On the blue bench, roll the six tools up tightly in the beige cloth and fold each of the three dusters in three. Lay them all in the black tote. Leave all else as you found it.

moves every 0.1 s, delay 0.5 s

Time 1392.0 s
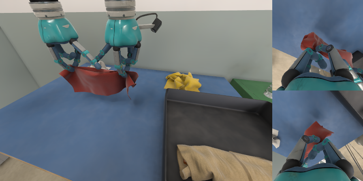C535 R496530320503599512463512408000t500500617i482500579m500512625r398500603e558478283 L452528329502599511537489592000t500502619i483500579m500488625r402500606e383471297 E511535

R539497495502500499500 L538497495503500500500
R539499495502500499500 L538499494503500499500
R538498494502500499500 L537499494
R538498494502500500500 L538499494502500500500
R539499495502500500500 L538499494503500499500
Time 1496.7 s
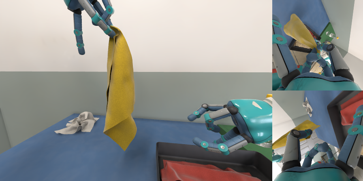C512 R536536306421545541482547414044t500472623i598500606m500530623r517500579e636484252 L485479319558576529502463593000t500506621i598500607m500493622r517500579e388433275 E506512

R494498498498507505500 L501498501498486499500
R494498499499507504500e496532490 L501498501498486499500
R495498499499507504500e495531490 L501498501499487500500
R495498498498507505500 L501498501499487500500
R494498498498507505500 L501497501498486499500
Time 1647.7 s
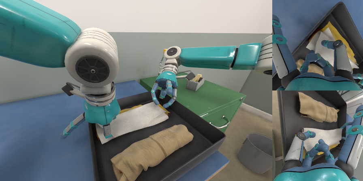C529 R523558328467566432406478524019t500482623i598500606m500514622r517500579e593511315 L476559304486596526456471585030t500523623i598500606m500479623r517500579e426476262 E471528

hold
R501498499t500501498
R502498497t500502498m500501500 L502498497
R503497494 L503498494
R505495491 L505497491
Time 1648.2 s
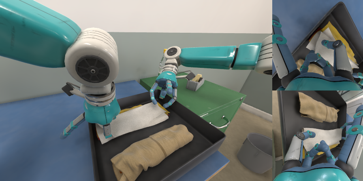C529 R523558328467565432406478524024t500484622i598500606m500521623r517500579e593511315 L476559304486596526456471585031t500523623i598500607m500479623r517500579e426476262 E471528

R506494489 L506496489
R506494490 L506494489
R505493492e509495499 L505494491
R504494494 L503495493
R502495495 L502496495
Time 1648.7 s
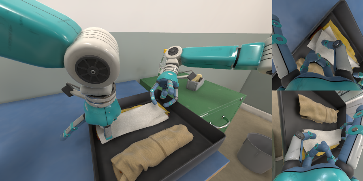C529 R525557326467565432406478524023t500486619i598500606m500523623r517500579e595511314 L478558302486596526456471585031t500523623i598500606m500479623r517500579e426476262 E471528

L502497497
L501498498
hold
hold
R501490499 L499490499
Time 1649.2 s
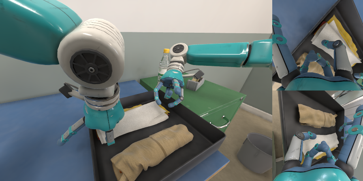C529 R527554322467565432406478524023t500487619i598500606m500523623r517500579e600509313 L480556297486596526456470585031t500523623i598500606m500479623r517500579e426474262 E471528

R501481499 L499479499
R501471499 L497467498
R503464500e503494502 L494460496e489472496
R508463502502500500500e510481503 L487461491e483470493
R513466504504500500500e515473503 L481465486
R518470507508501500500 L475469483
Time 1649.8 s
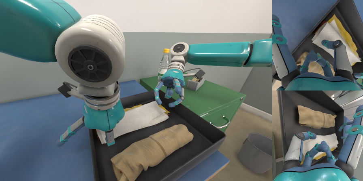C529 R527552322467565432406478525023t500487619i598500606m500523623r517500579e601507313 L480553297486596526456471585031t500523623i598500606m500479623r517500579e425471262 E471528

R521474507512503499500 L471473480
R524475508514503499500 L470474480
R526475509513502500500 L470475480
R525477510512502500500 L472477481
R523479509510502500500 L476480484
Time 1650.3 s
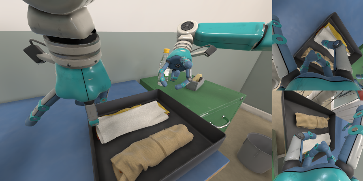C529 R531534323467569435406477524023t500487619i598500606m500523623r517500579e607497314 L473534292486595526456470585031t500523623i598500606m500479623r517500579e414457257 E471528

R518483506508502500500 L482484487
R512488504506501500500 L487488491
R506494502 L493494495
hold
hold
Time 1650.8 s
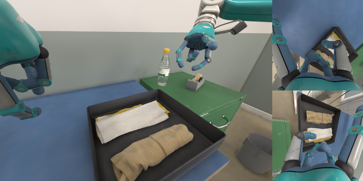C529 R544521329465582455407472522023t500487619i598500606m500523623r517500579e620482308 L457520282486595526456470585031t500523623i598500606m500479623r517500579e398447245 E471528

hold
Lt500508500i496500503m500496499r499500505
Lt500513502i492500507m500493501r497500507
Lt500515502i492500506m500491502r497500507
Lt500515501i492500506m500491502r497500507
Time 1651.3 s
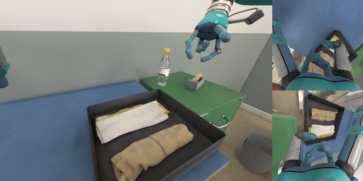C529 R548517331464585462407471521023t500487619i598500606m500523623r517500579e622478306 L452517279486595526456470585031t500523623i598500606m500479623r517500579e394446241 E471528

Lt500515500i491500506m500491502r496500507
Lt500514500i492500505m500490501r496500507
Li493500505m500490501r496500507
Lt500507500i494500504m500490501r496500507
Lt500505500i494500503m500490500r495500506
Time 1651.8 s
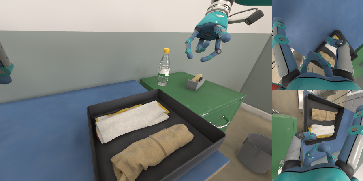C529 R548517331464585461407471521023t500487619i598500606m500523623r517500579e622478306 L452517279486595526456470585054t500539625i590500613m500471625r515500586e394446241 E471528

Lt500505500i492500504m500490500r495500506
Lt500504500i493500503m500490499r495500506
Lt500504500m500490499r495500506
Rt500493500i498500502m500505500r499500505 Lt500504500m500490499r494500506
Rt500492501i492500507m500509502r497500507 Lt500504500i499500501m500492499r494500506
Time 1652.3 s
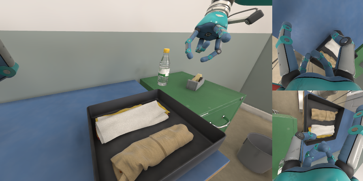C529 R548517331464585461407471521023t500487619i598500606m500523623r517500579e622478306 L452517279486595526456470585084t500554625i580500620m500457626r509500596e394446241 E471528

Rt500482507m500509502r497500507 Lt500504500m500494500r494500506
Rt500482506i492500507m500509502r497500507 Lt500504500m500495500r493500506
Rt500482504i491500506m500510501r496500507 Lt500504500m500496500r493500506
Rt500483502i491500506m500510501r496500507 Lt500505499m500496499r493500505
Rt500485500i491500506m500510501r496500507 Lt500505499m500496499r493500505
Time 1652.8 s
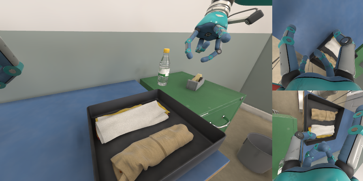C529 R548517331464585461407471521035t500480620i594500610m500529624r516500584e622478306 L452517279486595526456470585106t500561625i573500623m500442625r500500606e394446241 E471528

Rt500486500i491500505m500510500r496500507 Lt500505498r492500504
Rt500489499i492500504m500510500r495500507 Lt500505499m500497500r492500504
Rt500492500i495500503m500510500r495500507 Lt500504499r492500504
Rt500494500i496500502m500510499r495500506 Lt500503499m500498500r492500504
Rt500495500i497500501m500510499r494500506 Lt500503499m500497500r492500504
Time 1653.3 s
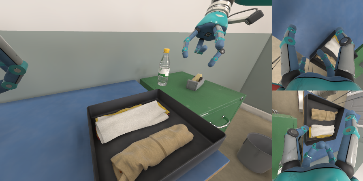C529 R548517331464585461407471521073t500455626i583500618m500541626r511500593e622478306 L452517279486595526456470585118t500568625i573500623m500436625r492500613e394446241 E471528

Rt500495500i499500500m500509499r494500506 Lm500497499r491500503
Rt500495500i499500500r494500506 Lm500497499r491500503
Rt500495499i499500500m500505499r494500505 Lm500496499r491500503
Rt500495499m500505499r493500505 Lt500499500m500497499r491500502
Rt500495499r493500505 Lr491500502
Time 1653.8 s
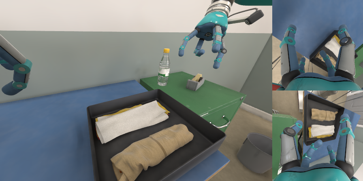C529 R548517331464585461407471521102t500441626i574500623m500557625r504500603e622478306 L452517279486595526456470585126t500575623i573500623m500431624r479500620e394446241 E471528

Rm500503500r493500505 Lt500499500r491500501
Rt500497500m500502500r493500505 Lt500499500r491500501
Rt500497499m500502500r492500504 Lr490500501
Rt500496499m500503500r492500504 Lr490500500
Rt500496499r492500504 Lt500499500r490500500
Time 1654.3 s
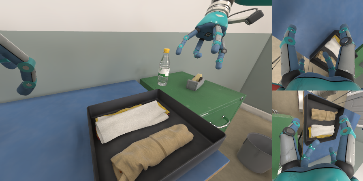C529 R548517331464585461407471521117t500434625i573500623m500564624r495500610e622478306 L452517279486595526456470585126t500575623i573500623m500428623r468500623e394446241 E471528

Rm500503499r492500503 Lr490500500
Rt500497499m500504499r492500503
Rt500497499r491500503 Lr494500500
Rt500498499r491500503 Lr496500500
Rm500502500r491500503 Lr496500500
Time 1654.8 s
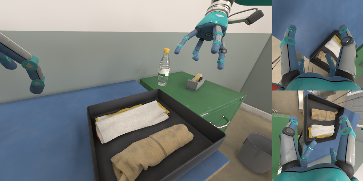C529 R548517331464585461407471521126t500427623i573500623m500568624r484500617e622478306 L452517279486595526456470585126t500573623i573500623m500427623r452500624e394446241 E471528

Rt500501500m500501500r491500502 Lr497500500
Rr491500502 Lr497500500
Rt500501501r491500502 Lr497500500
Rt500501501r491500501
Rr491500501 Lr497500500
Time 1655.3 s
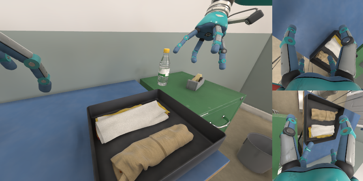C529 R548517331464585461407471521126t500425622i573500623m500573623r471500622e622478306 L452517279486595526456470585126t500573623i573500623m500427623r444500624e394446241 E471528

Rt500501500r490500500
Rr490500500 Lr498500500 E499503
Rt500501500r491500500 Lr498500500 E497519
Rr493500500 Lr498500500 E493546
Rr495500500 Lr498500500 E490569
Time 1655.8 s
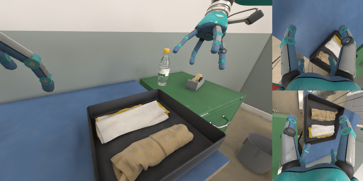C529 R548517331464585461407471521126t500426623i573500623m500573623r460500624e622478306 L452517279486595526456470585126t500573623i573500623m500427623r441500624e394446241 E471528

Rr496500500 Lr498500500 E489574
Lr498500500 E492557
Rr497500501 Lr498500500
Lr498500500
Rr497500501 Lr498500500
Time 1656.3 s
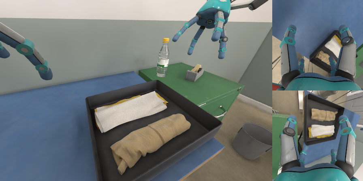C532 R547512337465585461407471520126t500427623i573500623m500573623r447500624e621473312 L451512284486595526455470584126t500573623i573500623m500427623r438500624e394440246 E470540

Rr497500500 Lr498500500
Rr496500500 Lr497500500
Rr496500500
Lr497500499
Rr497500500 Lr497500499
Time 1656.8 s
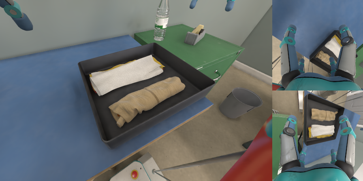C549 R544507336467585460406471516126t500427623i573500623m500573623r443500625e620468314 L451506278484595525452470582126t500573623i573500623m500427623r435500624e395435238 E469549

Rr497500500 Lr497500499
Rr497500500
Rr497500500 Lr498500500
Rr496500500 Lr498500500
Rr496500499
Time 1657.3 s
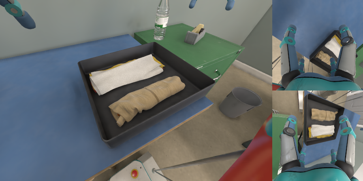C549 R544506336467585460406471516126t500427623i573500623m500573623r438500625e619468314 L451506278484595525452470582126t500573623i573500623m500427623r430500624e395435238 E469549

Rr496500499
Rr496500499
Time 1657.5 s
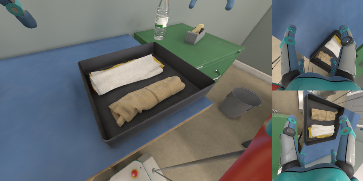C549 R544506336467585460406471516126t500427623i573500623m500573623r436500625e619468314 L451506278484595525452470582126t500573623i573500623m500427623r429500623e395435238 E469549

hold
Rr497500499
hold
hold
Rr499500500
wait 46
done
